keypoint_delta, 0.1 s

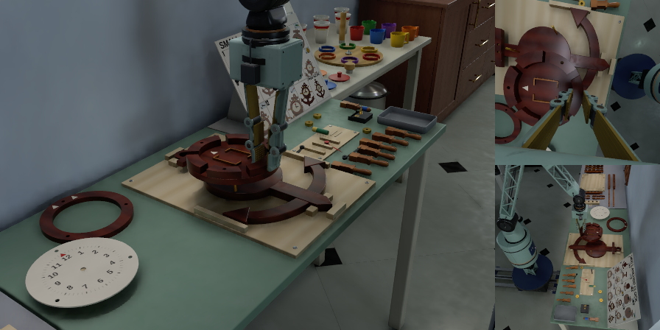R 30 514 1023, 0 100 -3, 81 -2 -59, 25. Base. Camera 657, -1 46 89, 100 1 0

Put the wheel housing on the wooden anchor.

R511497555519499495479501524 B500500500
